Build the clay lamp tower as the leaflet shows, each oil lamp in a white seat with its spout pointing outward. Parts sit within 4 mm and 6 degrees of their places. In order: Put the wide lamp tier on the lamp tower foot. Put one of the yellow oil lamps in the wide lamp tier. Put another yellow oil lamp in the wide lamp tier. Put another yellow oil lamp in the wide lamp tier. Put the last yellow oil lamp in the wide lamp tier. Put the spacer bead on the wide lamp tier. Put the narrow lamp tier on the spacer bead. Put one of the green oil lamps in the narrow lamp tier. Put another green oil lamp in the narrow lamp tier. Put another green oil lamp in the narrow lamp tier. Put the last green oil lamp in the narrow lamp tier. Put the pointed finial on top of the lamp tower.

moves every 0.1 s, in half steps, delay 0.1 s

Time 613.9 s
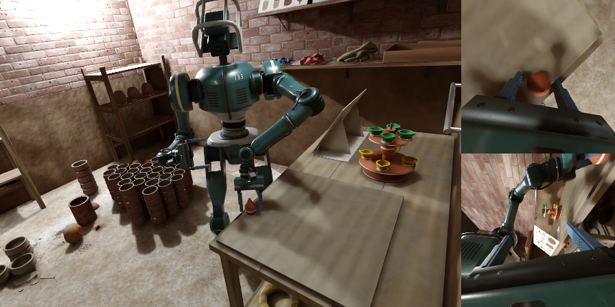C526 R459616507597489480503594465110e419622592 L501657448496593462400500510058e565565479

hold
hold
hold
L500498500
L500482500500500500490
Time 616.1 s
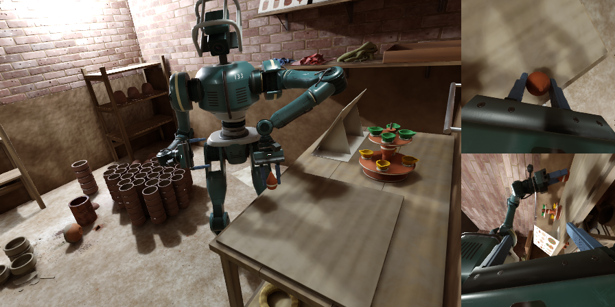C526 R459616507597489480503594465110e419621592 L526634458503592462400499492043e589551489

L615462542500476498500e589476591
L613462542500476500500
L615462542502476500500e584514624
L617464543502476498500e573528637
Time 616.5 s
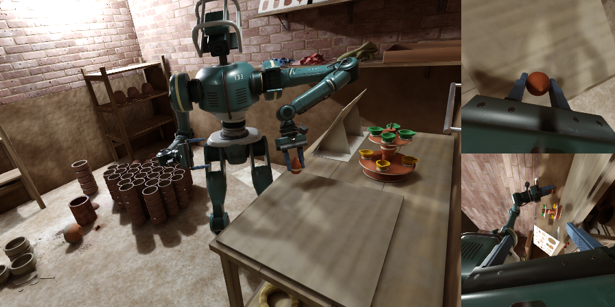C526 R459616507597489480503594465110e419622592 L552626467509592463403499474043e609547510

L618464545500476498500e556530645
L615462544500476498500
L617462543500476500500
L617464543500476500500
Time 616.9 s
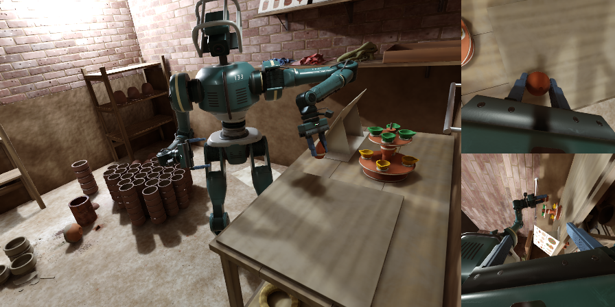C526 R459616507597489480503594465110e419622592 L577617476516592465410499457043e622554542

L617462543502476498500
L615462544502476498500e483546600
L615462544500476500500e477542587
L616462546500476500500e475536567
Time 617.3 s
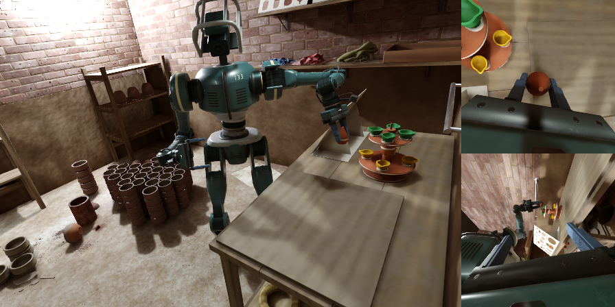C526 R459616507597489480503594465110e419622592 L602609486522592468419499441043e621565569

L616462546502476498500e479526551
L615462544502476498500e484518536
L614462544500476500500e487514528
L607464540500478500500e493506513
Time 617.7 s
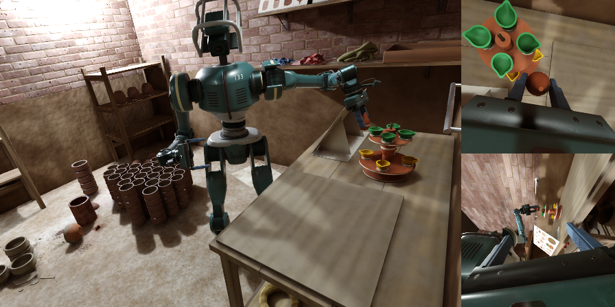C526 R459616507597489480503594465110e419622592 L628601496527592473431499428043e617571582

L595468536500480498500e497500508
L571474526500486498500e500498500
L546484517500490498500
L523492508
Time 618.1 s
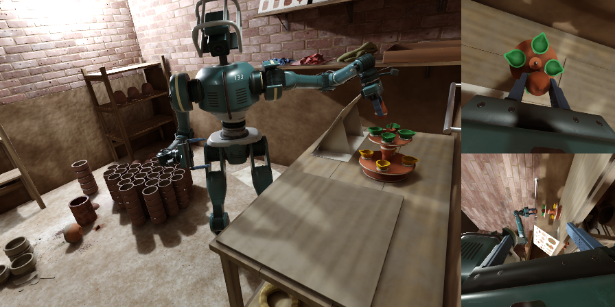C526 R459616507597489480503594465110e419622592 L646595503530592477441499420043e615572584

L508496501
hold
hold
L515504486502500502500
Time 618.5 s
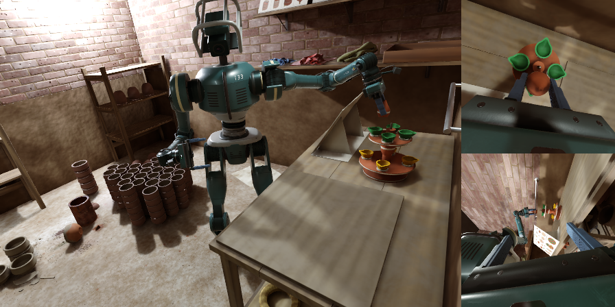C526 R459616507597489480503594465110e419622592 L648594503531592477442499419043e615572584

L529508473504500504500
L529516473504500502500
L522524481502498500500
L511524491
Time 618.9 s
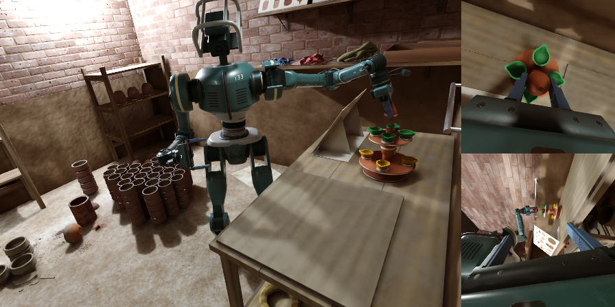C526 R459616507597490480503594465110e419622592 L653597498530593480442501418043e618569579

L502520498500500500500
L500518500
L500516500
L500516500e498508500
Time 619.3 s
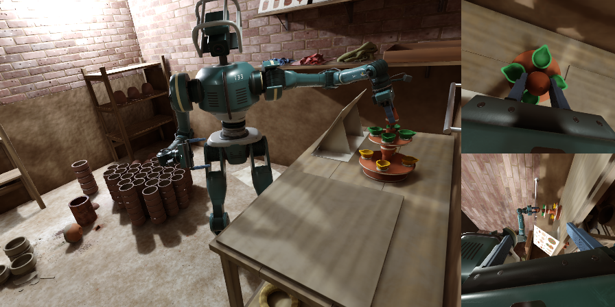C526 R459616507597489480503594465110e419622592 L654602498530593480442501418043e618568579

L500516500
L500516500
L498516500
L498514500
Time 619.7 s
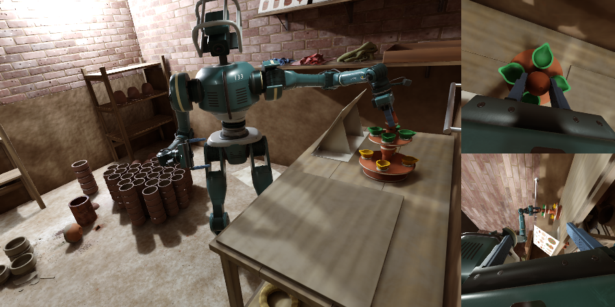C526 R459616507597489480503594465110e419622592 L654606498530593480442501418043e618569580

L500512500
L500508500
hold
hold
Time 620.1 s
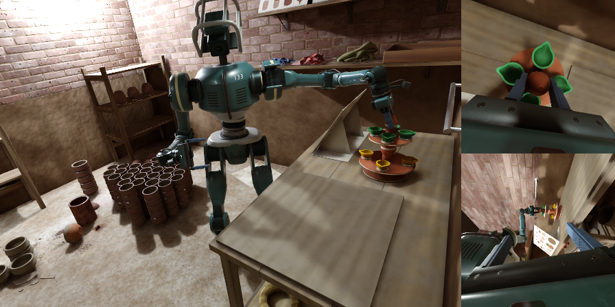C526 R459616507597489480503594465110e419622592 L654607498531593480442501418043e617569580

L500500500500500500500
hold
hold
hold
L500500500500500500515
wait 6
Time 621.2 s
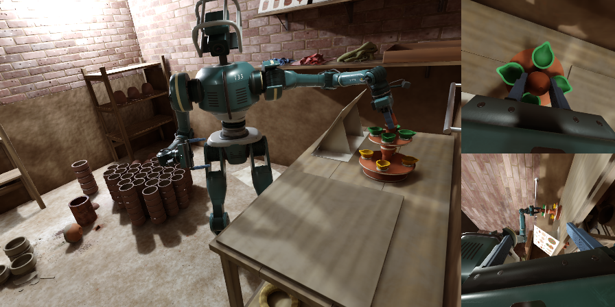C526 R459616507597489480503594465110e419622592 L654607498531593480442501418047e617569580

hold
hold
L500486500500500502500
L496466500
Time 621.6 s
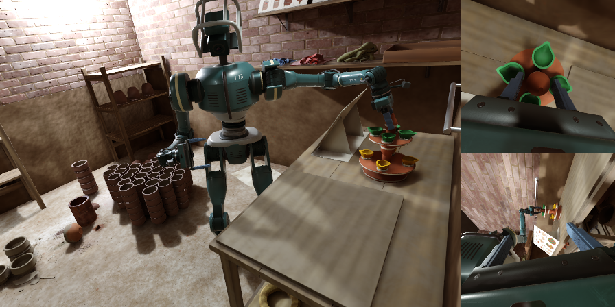C526 R459616507597489480503594465110e419622592 L654607498531593480442501418058e617569580

L481458512
L463460526
L439462531e488514521
L418462523502500500532e492512515
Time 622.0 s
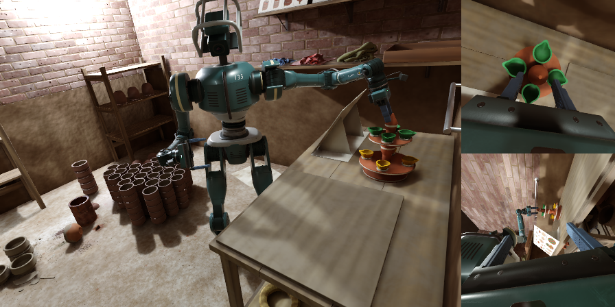C526 R459616507597489480503594465110e419622592 L650599500530593480442501418058e617569582

L409462494e506488495
L409464462e522466461
L415468445
L426472446
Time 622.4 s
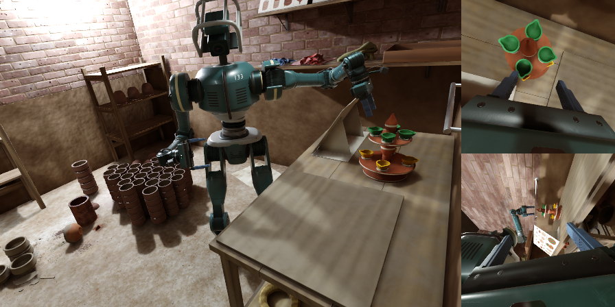C526 R459616507597489480503594465110e419622592 L631591499531593480442501418082e618567580

L445478458
L465486472
L480494484
hold
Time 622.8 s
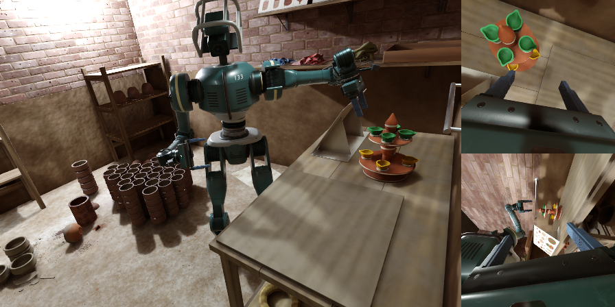C526 R459616507597489480503594465110e419622592 L619586490530593481443502418090e622561568

hold
hold
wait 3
L502498502
hold
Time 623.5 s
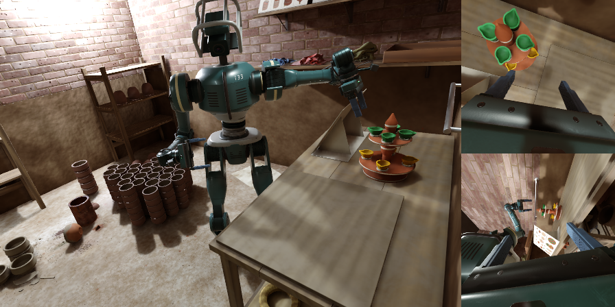C526 R459616507597489480503594465110e419622592 L618586489530593480442501418090e622561567

L500500500
hold
hold
hold
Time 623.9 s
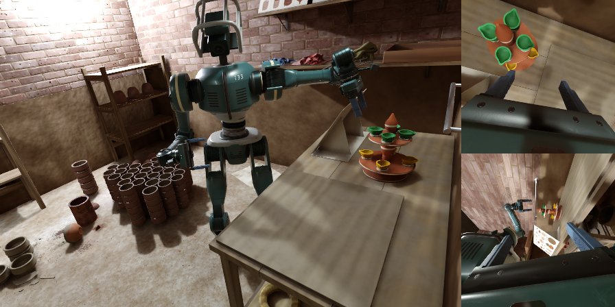C526 R459616507597489480503594465110e419622592 L618585489530593480442501418090e622561567

hold
hold
hold
hold
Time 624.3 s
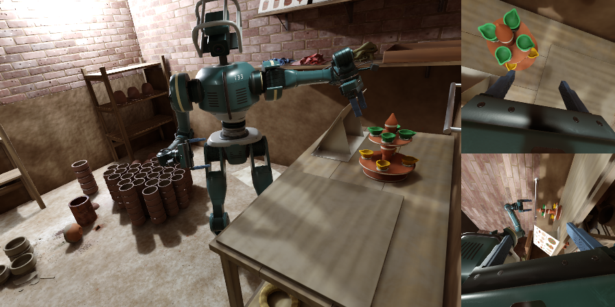C526 R459616507597489480503594465110e419622592 L618585489530593480442501418090e622561567

done
